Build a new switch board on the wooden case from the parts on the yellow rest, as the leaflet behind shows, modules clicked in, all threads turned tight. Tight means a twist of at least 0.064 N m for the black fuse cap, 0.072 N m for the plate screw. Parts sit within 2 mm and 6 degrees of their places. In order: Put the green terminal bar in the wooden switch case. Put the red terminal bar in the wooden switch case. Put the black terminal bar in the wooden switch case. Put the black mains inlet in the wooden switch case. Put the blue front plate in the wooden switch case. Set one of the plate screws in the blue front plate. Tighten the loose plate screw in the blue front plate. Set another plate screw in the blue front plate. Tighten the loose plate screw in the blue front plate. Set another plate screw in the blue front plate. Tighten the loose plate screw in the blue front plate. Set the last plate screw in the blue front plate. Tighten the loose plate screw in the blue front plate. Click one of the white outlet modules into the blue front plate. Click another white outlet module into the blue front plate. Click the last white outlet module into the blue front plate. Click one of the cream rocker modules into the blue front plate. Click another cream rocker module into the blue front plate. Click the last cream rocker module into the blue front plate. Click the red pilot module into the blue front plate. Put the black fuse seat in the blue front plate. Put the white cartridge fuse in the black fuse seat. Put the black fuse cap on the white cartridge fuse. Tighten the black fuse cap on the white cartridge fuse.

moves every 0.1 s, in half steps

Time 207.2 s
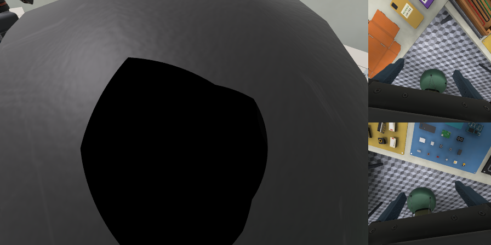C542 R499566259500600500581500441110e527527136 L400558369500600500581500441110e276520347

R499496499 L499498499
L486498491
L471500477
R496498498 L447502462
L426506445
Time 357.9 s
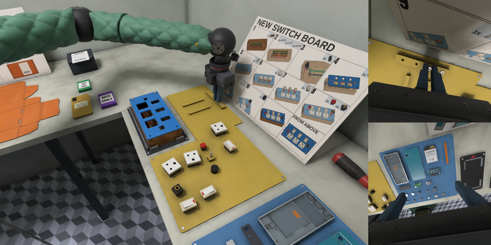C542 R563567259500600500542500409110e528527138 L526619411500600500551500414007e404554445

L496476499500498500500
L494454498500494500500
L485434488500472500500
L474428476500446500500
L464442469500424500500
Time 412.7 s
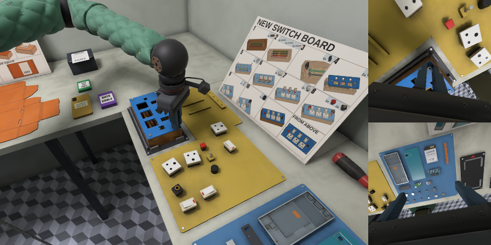C542 R563566259500600500542500409110e528527138 L489609368500600500458500409013e394542449

L498498499500424500500
L496500499500396500500
L496498499500390500500e508510496
L497496501501390498500
L497496501501386498500
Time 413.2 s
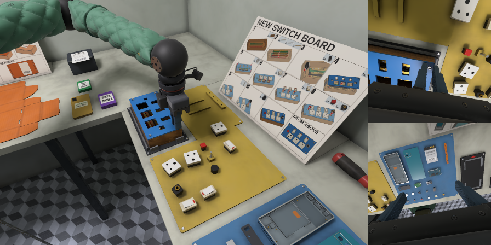C542 R563566259500600500542500409110e528527138 L489609368500600500548500412013e393544449

L497500501498386499500e506514496
L498500499498386499500
L498496499500388500500
L498496499500386500500e510512495
L498498499500388500500
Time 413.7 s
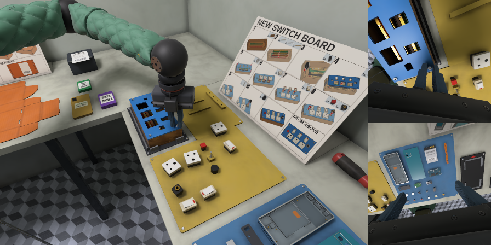C542 R563567259500600500542500409110e528527138 L489609368500600500600500495013e393547449

L498498499500386500500
L498498499500388500500e504510499
L497496501500388500500
L497498501500388500500
L498498499500390500500
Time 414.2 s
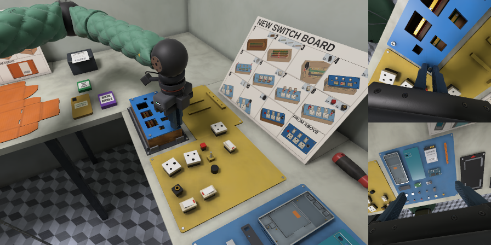C542 R563567259500600500542500409110e528528138 L489609368500600500558500582013e392549449

L498498499500388500500
L498498499501388498500e505508498
L498498499501388498500
L498496499500388500500
L497498501499390502500
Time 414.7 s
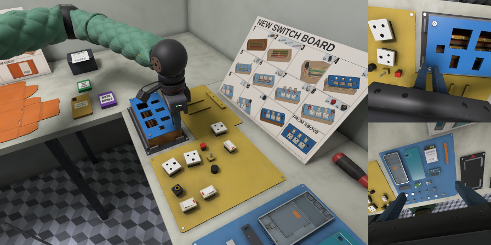C542 R563567259500600500542500409110e528527138 L489609367500600500462500592013e392552449

L497498501500388500500e506516496
L498498499500386500500
L498498499500386500500
L498498499500390500500e505512498
L498498499500388500500
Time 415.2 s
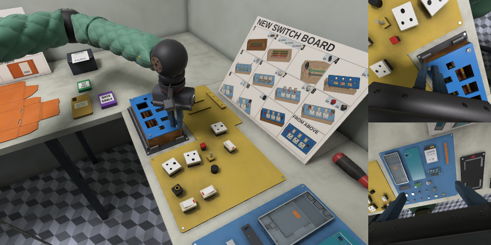C542 R563567259500600500542500409110e528527138 L489609368500600500401500517013e392555448

L498496499500388500500
L498498499500410500500
L497498501500448500500
L498498499500484500487
hold
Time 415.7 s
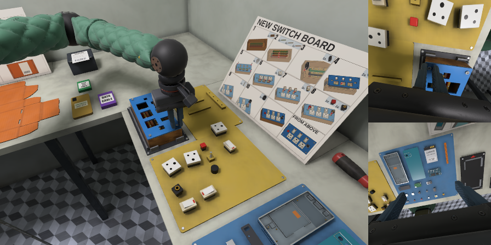C542 R563567259500600500542500409110e528527138 L489610368500600500406500465013e391558448

hold
hold
hold
hold
hold
hold
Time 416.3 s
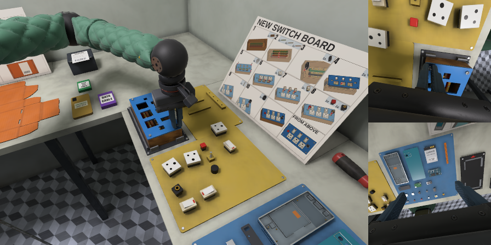C542 R563567259500600500542500409110e528527138 L489610367500600500406500466007e392558448

L497498501500520500500e506494500
L497498501500562500500
L496498501500596500500
L496498499500610500500
L497498501500610500500e508488501
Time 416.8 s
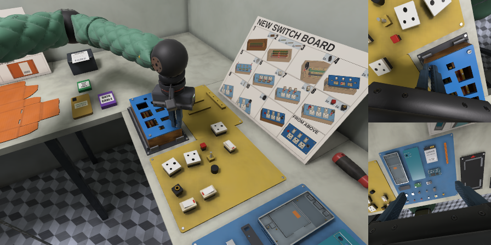C542 R563567259500600500542500409110e528527138 L489610368500600500405500532007e392556448

L498498499500612500500
L498498499501614498500
L498498499501612498500
L497498501500614500500e506486502
L497498501500614500500
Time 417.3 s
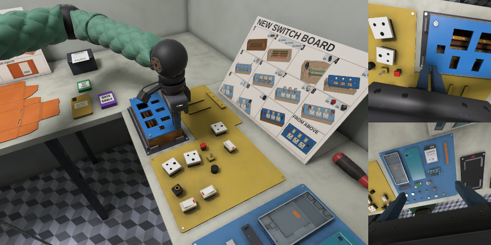C542 R563567259500600500542500409110e528528138 L489610368500600500468500595007e392552449

L498498499500612500500
L498498499500614500500
L498498499500612500500
L498498499500612500500e509492499
L498498499500612500500
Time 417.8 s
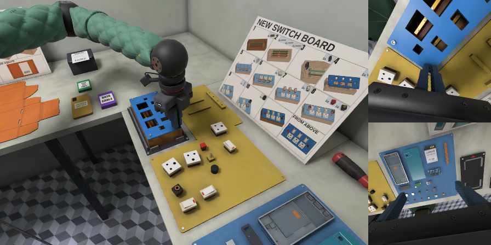C542 R563567259500600500542500409110e528527138 L489610368500600500563500578007e393550449

L498498499500614500500
L496498499500612500500e506488502
L496498499500612500500
L496498499500614500500
L496498499500612500500
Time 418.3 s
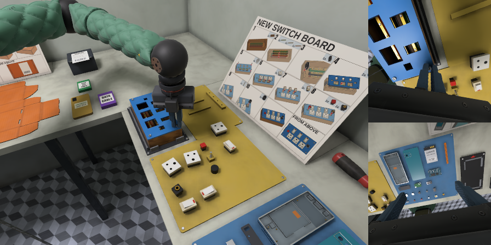C542 R564567259500600500542500409110e528528138 L489610368500600500598500478007e393547449

L496498499500614500500e506492500
L496498499500614500500
L496498499500612500500
L496498501499614502500
L496498501499614502500e509492499
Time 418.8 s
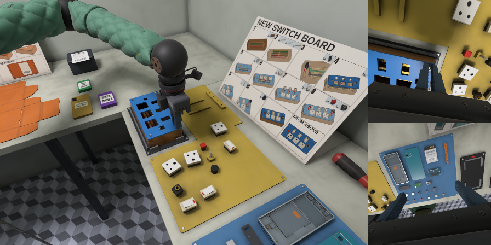C542 R563567259500600500542500409110e528527138 L489610368500600500533500405007e393545449

L496498501500614500500
L496498501500612500500
L496498501502602501500
L496498501502562501500e511494498
hold
